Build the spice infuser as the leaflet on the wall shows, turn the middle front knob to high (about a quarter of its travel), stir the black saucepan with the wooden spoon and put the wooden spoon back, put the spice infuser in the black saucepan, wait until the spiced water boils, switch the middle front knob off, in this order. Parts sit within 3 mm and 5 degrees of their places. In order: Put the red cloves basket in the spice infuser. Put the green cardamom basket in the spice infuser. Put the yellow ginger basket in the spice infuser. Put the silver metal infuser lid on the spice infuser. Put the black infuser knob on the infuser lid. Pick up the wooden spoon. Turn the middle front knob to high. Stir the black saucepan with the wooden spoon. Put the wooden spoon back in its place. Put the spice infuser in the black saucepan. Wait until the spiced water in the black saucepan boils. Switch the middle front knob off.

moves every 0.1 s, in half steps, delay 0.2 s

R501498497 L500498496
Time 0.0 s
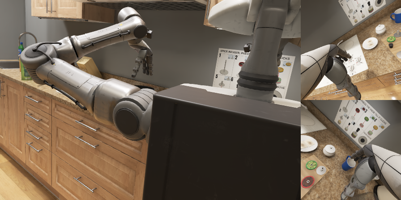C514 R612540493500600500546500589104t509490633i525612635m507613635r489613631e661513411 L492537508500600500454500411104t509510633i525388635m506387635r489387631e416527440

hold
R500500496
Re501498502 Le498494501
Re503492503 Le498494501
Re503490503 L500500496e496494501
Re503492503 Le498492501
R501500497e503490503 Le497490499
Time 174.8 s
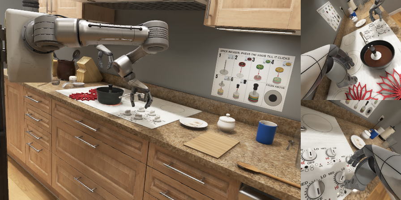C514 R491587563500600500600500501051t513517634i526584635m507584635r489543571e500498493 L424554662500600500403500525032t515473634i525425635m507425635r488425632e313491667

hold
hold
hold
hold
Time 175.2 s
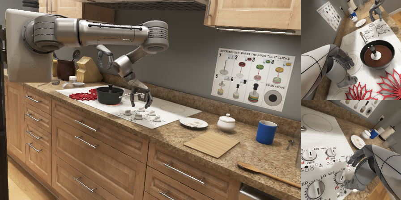C514 R491587563500600500600500501051t513517634i526584635m507584635r489543571e500498493 L424554662500600500403500525032t515473634i525425635m507425635r488425632e313491667

hold
hold
hold
hold
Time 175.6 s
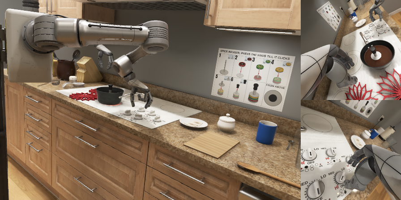C514 R491587563500600500600500501051t513517634i526584635m507584635r489543571e500498493 L424554662500600500403500525032t515473634i525425635m507425635r488425632e313491667

hold
hold
hold
hold
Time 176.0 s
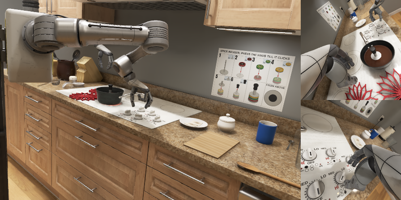C514 R491587563500600500600500501051t513517634i526584635m507584635r489543571e500498493 L424554662500600500403500525032t515473634i525425635m507425635r488425632e313491667

hold
hold
hold
hold
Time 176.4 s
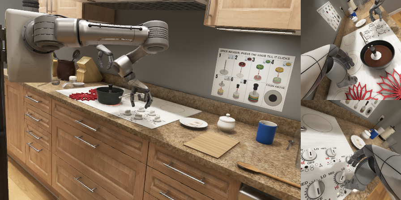C514 R491587563500600500600500501051t513517634i526584635m507584635r489543571e500498493 L424554662500600500403500525032t515473634i525425635m507425635r488425632e313491667

hold
hold
hold
hold
